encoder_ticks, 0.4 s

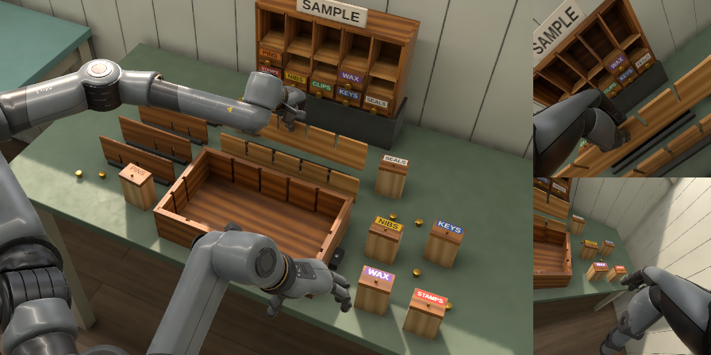R joints -25 79 45 133 72 -84 43, 442 -436 261, -1 -1 -100, 96 -27 -1, 96, tips 17 -13 122, 29 106 123, 6 107 125, -18 107 121. L joints 87 20 -77 56 49 -79 85, 764 15 170, 8 3 -100, -89 -44 -8, 1, tips 17 -36 123, 24 -54 125, 6 -54 124, -13 -42 57. Torso joints 613. Base. Camera 71 -846 1164, 39 56 -73, 81 -58 0
1761,2953,2557,3559,2864,1087,2539,96,17,-13,122,29,106,123,6,107,125,-18,107,121,3040,2277,1168,2691,2610,1151,3020,1,17,-36,123,24,-54,125,6,-54,124,-13,-42,57,613,0,0,2048

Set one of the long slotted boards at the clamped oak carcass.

1761,2953,2558,3559,2865,1086,2539,96,17,-13,122,29,106,124,6,107,125,-18,107,121,3051,2337,1200,2939,2615,994,3138,0,19,-51,118,23,-46,122,6,-48,121,-13,-41,57,612,0,0,2048
